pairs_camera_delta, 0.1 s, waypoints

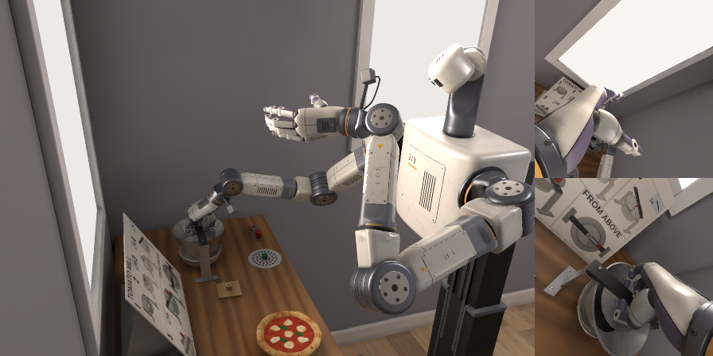R -230 187 1589, -9 79 61, -95 11 -28, 12, tips 18 29 105, 21 65 107, 6 45 62, -10 43 56, -22 41 51. L 54 -166 1053, -46 -41 79, 88 -34 34, 96, tips 15 12 123, 21 -106 124, 4 -106 125, -13 -107 122, -28 -104 102. Camera 965, 0 -91 -42

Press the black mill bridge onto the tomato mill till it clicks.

R: position x=+0 y=+4 z=-1 rotation rx=-0.2 ry=+0.4 rz=-0.8 grip=-12 thumb thumb_x=+2 thumb_y=+17 thumb_z=-6 index index_x=+0 index_y=-18 index_z=-9 middle middle_x=+0 middle_y=-1 middle_z=+1 ring ring_x=+0 ring_y=+0 ring_z=+0 little little_x=+1 little_y=-1 little_z=+2 | L: position x=-6 y=+1 z=+1 rotation rx=+0.0 ry=+0.1 rz=-0.2
